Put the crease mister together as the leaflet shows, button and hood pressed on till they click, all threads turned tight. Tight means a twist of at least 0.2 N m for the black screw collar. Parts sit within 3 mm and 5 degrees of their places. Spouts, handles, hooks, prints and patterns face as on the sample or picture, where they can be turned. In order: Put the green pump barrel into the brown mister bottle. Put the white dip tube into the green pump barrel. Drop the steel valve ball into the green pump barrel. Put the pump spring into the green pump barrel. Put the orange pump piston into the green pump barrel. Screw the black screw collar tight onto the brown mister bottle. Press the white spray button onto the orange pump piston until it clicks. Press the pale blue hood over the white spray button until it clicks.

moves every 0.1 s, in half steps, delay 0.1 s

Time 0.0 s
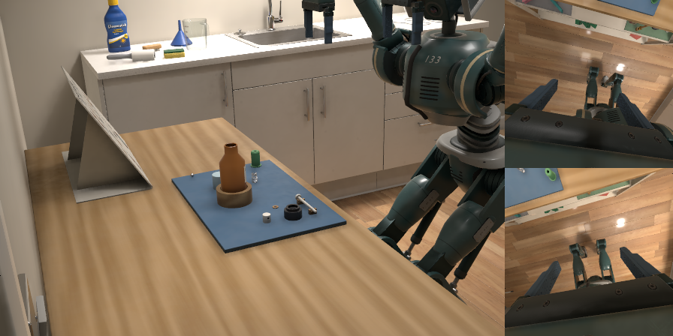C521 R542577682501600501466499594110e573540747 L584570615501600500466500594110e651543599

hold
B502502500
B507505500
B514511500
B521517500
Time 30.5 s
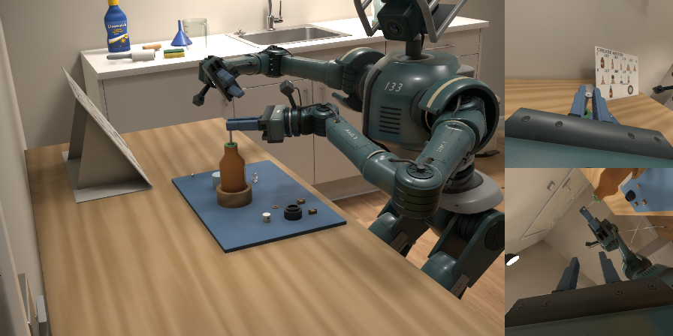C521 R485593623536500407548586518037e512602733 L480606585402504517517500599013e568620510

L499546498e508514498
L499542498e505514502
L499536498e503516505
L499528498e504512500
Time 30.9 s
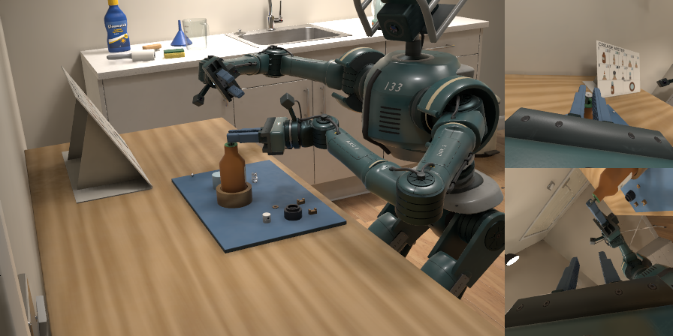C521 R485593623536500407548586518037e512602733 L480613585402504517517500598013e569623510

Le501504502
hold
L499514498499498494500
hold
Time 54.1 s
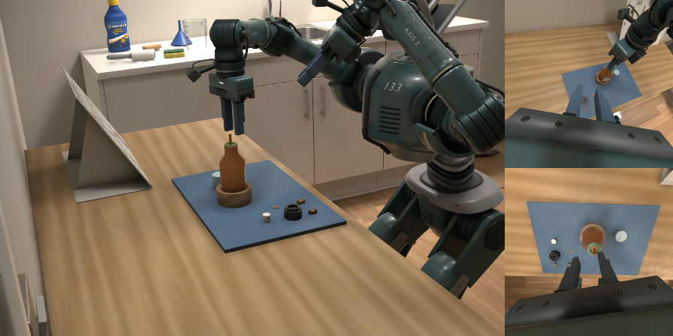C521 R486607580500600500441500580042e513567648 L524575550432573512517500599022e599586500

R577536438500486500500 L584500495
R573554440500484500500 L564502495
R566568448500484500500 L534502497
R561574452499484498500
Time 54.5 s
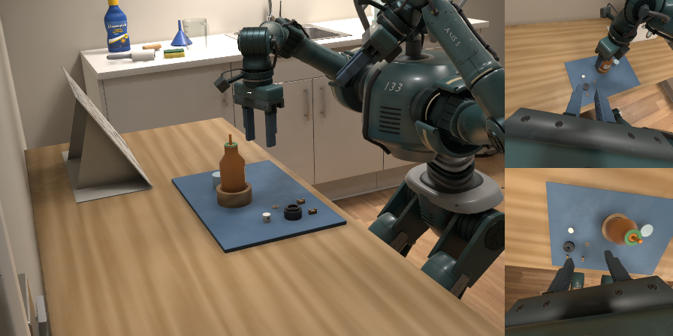C521 R502615567500600500432500573057e516570640 L540575549432573512517500599022e609588499

R553582459499484498500
R544588463500486500500
R532582474500488500500
R520566486500492500500e500522487 L500500500
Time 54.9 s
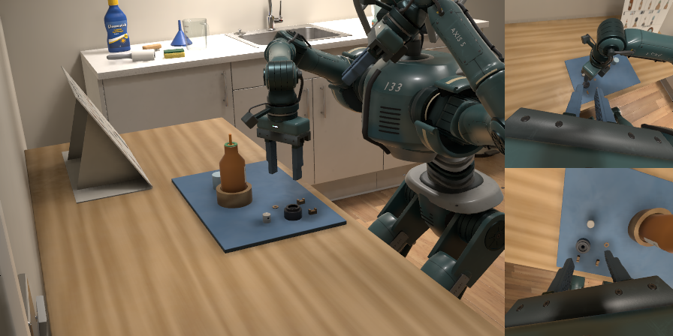C521 R512633559500600501425500566057e517578633 L541575549432573512517500599022e609588499

R508536494
R504512498
hold
R498500501
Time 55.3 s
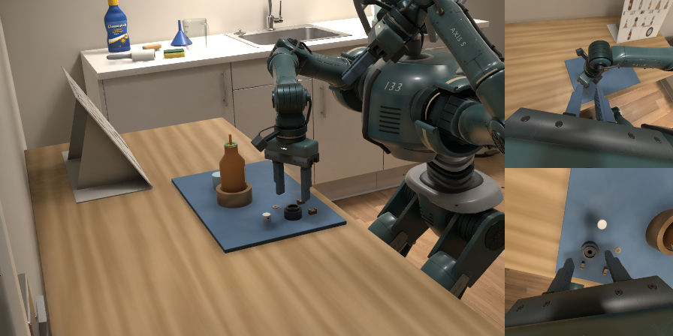C521 R514639557500600501423500564057e517579632 L541575549433573512517500599022e609588499

hold
hold
R498516501
R498534501498498501490
R499544503
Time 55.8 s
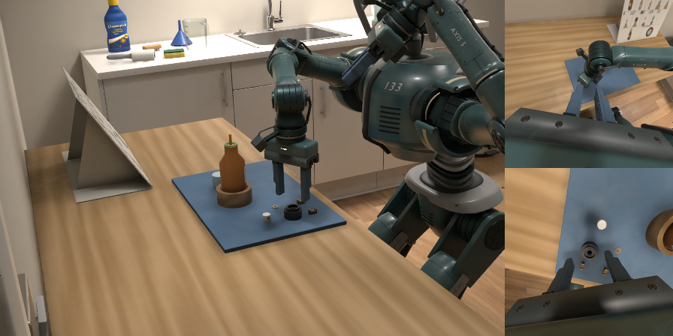C521 R514640558500600500423500564057e517579632 L541575549433573512517500599022e609588499

R499542503
R500534500
R499524498
R500514500
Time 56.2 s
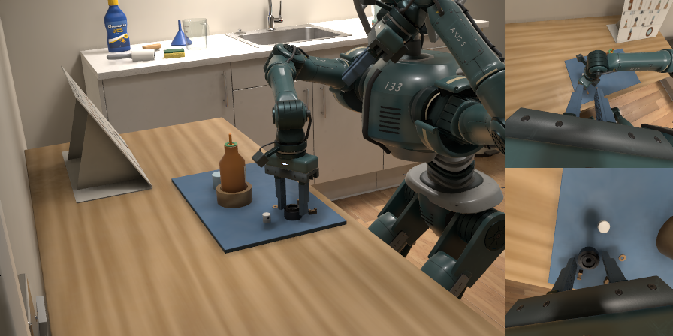C521 R513649558500600500423500563047e515583632 L541575549433573512517500599022e609588499

hold
hold
R500500500500500500483
hold
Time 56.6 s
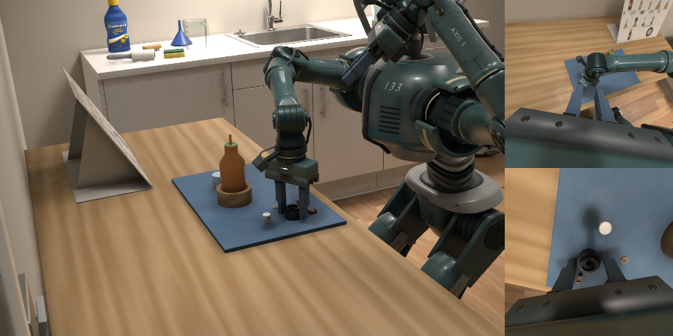C521 R513651558500600500423500563047e515584632 L541575549433573512517500599022e609588499

hold
hold
hold
hold
R496484502500500500490
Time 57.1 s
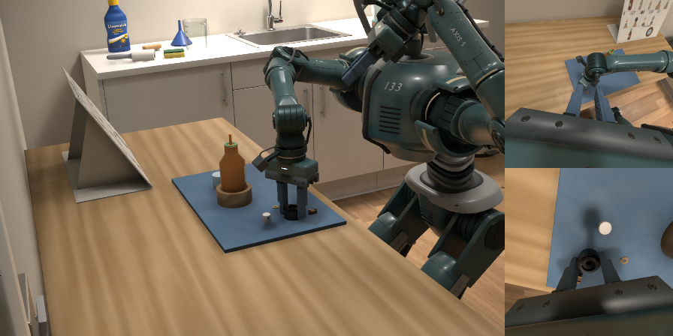C521 R513651558500600500423500563037e515584632 L541575549433573512517500599022e609588499

R492466506 L498502501498500501540
R482442513 L483516506499502503540
R473426522 L463536516500508504540
R461414530 L443556521503514510540
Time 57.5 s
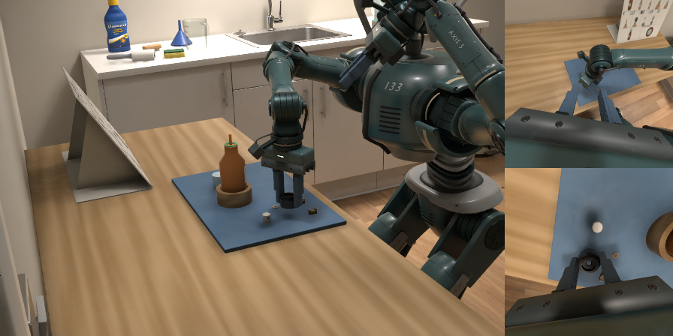C521 R510640560500600500423500563037e514579636 L537578550432572513520501598045e608590498

R454412538 L433568526504522513535
R448414543e495462536 L429572528505526515500
R444416545e499464534 L427574529506528517500
R440418547 L427574529507528519500
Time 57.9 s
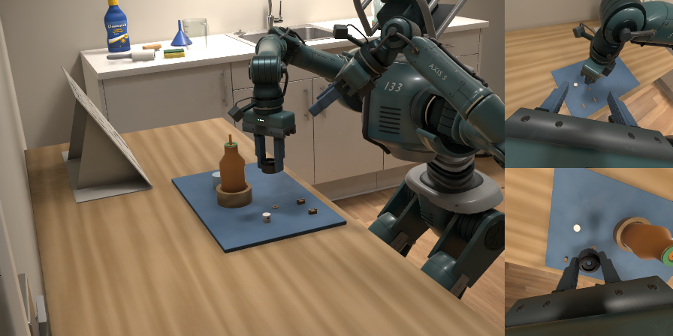C521 R501624568500600499423500563037e513573642 L525591555429565526534500594076e609596497

R439424548 L427574529507528519500
R434434552 L428572530509528518500e486530498
R434446552 L429572532509530518500
R444472545 L429572532510530515500
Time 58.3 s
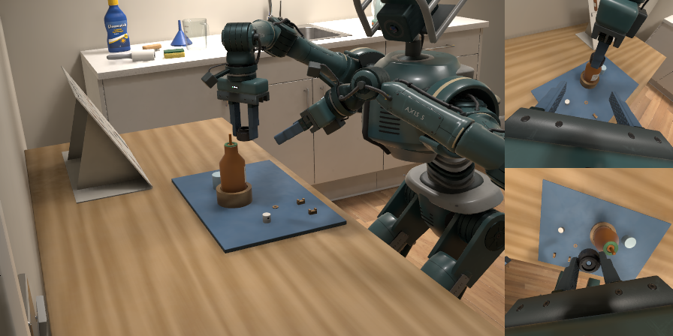C521 R488608578500600499423501563037e512568648 L510607562429554545553500585080e607603497

R457494534 L430572534511528514500
R476506518 L428568539511526514500
L432564544511526513500
L442552541510520511500
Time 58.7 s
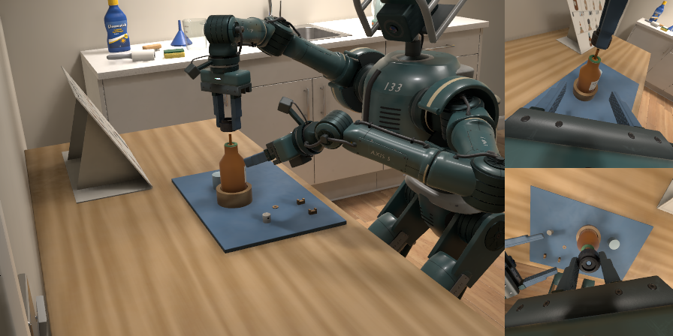C521 R481607584500600499423501563037e510568652 L494623572436542565571500570080e593615499

L454538533506512508500
L475520521502506504500
hold
hold
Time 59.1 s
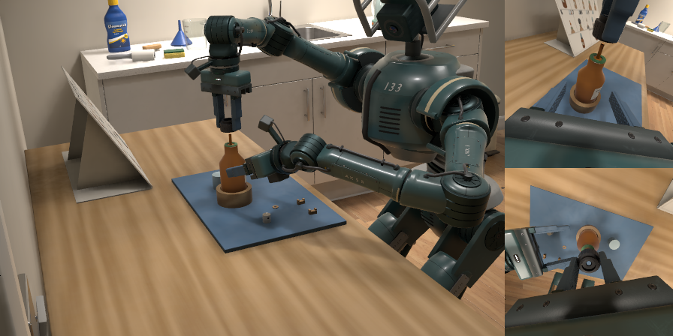C521 R481607584500600499423501563037e510568652 L488628577439538570576500565080e586620501

hold
hold
R500508500 L492504511
R501518497 L484510521e480496505
R501528497 L475516530
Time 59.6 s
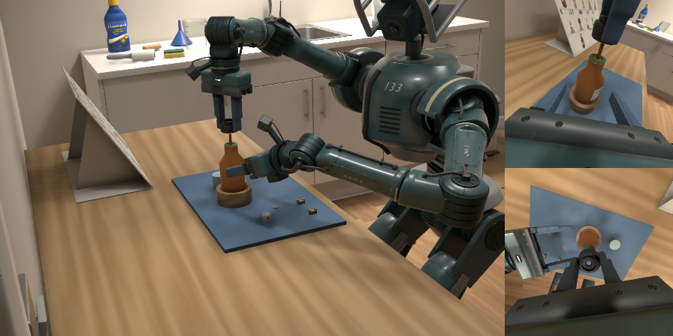C521 R481608584500600499423500563037e510568652 L487628578439538570576500565080e585620502

R502532499 L472518534502500499500
R500528500 L472518534
R500524500 L475516530
R500522500 L480512523
